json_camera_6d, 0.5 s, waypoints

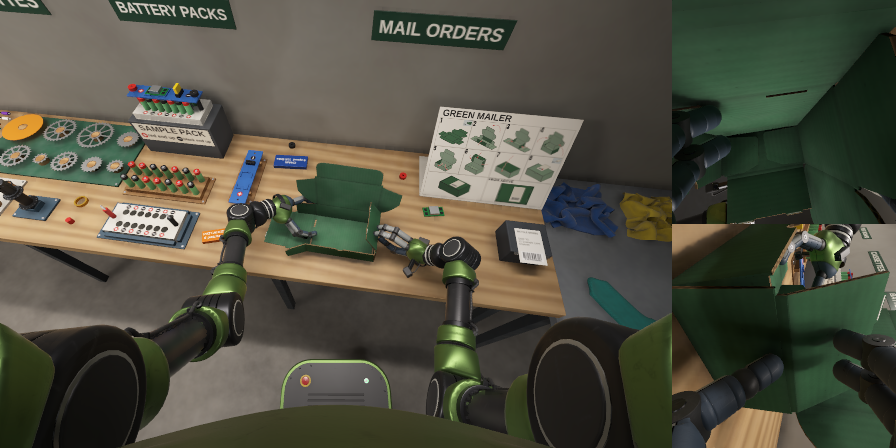R 138 44 903, -85 -32 42, -21 -52 -83, 34, tips 0 -9 140, 12 41 147, -12 42 147. L -72 -13 979, 84 29 46, 18 -95 27, 81, tips 0 51 145, 12 -50 145, -12 -44 147. Base. Head 0 60. Camera 878, 0 -50 -87
{"right": {"position": [0.138, 0.044, 0.903], "rotation": [-0.486, 0.789, -0.376, -0.211, -0.523, -0.826], "gripper": 0.034, "thumb": [0.000, -0.009, 0.140], "index": [0.012, 0.041, 0.147], "middle": [-0.012, 0.042, 0.147]}, "left": {"position": [-0.072, -0.013, 0.979], "rotation": [-0.513, 0.146, 0.846, 0.178, -0.946, 0.272], "gripper": 0.081, "thumb": [0.000, 0.051, 0.145], "index": [0.012, -0.050, 0.145], "middle": [-0.012, -0.044, 0.147]}, "base": [0.000, 0.000, 0.000], "head": [0.001, 1.050]}

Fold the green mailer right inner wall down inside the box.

{"right": {"position": [0.126, 0.044, 0.913], "rotation": [-0.302, 0.936, -0.183, -0.891, -0.345, -0.294], "gripper": 0.035, "thumb": [0.000, -0.012, 0.141], "index": [0.012, 0.038, 0.147], "middle": [-0.012, 0.041, 0.147]}, "left": {"position": [-0.071, -0.007, 0.986], "rotation": [-0.514, 0.117, 0.850, 0.177, -0.955, 0.239], "gripper": 0.078, "thumb": [0.000, 0.047, 0.146], "index": [0.012, -0.047, 0.146], "middle": [-0.012, -0.044, 0.147]}, "base": [0.000, 0.000, 0.000], "head": [0.001, 1.050]}
